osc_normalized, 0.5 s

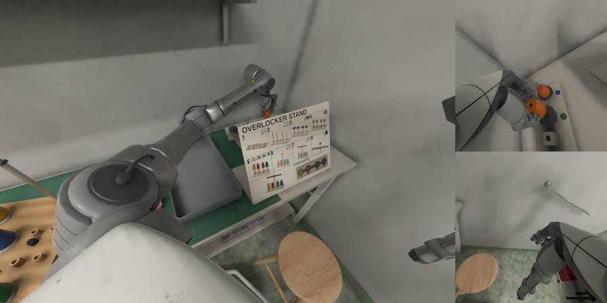R 349 -161 322, 0 0 -100, 54 -84 0, 104, tips 9 -10 133, 25 112 135, 7 113 135, -11 113 131. L 838 351 124, 1 0 -100, -96 29 -1, 28, tips 15 -27 134, 26 -71 136, 7 -71 135, -11 -47 60. Base. Camera 120 52 551, 56 45 -70, 62 -78 0

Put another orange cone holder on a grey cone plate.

[0.000, 0.000, 0.000, 0.000, 0.000, 0.000, -1.00, 0.000, 0.000, 0.000, 0.000, 0.000, 0.000, 0.000, 0.000, 0.000, 0.000, 0.000, 0.000, 0.010, 0.013, -0.291, 0.000, 0.000, 0.000, 0.74, 0.000, 0.000, 0.000, 0.000, 0.000, 0.000, 0.000, 0.000, 0.000, 0.000, 0.000, 0.000, 0.000, 0.000, 0.000]
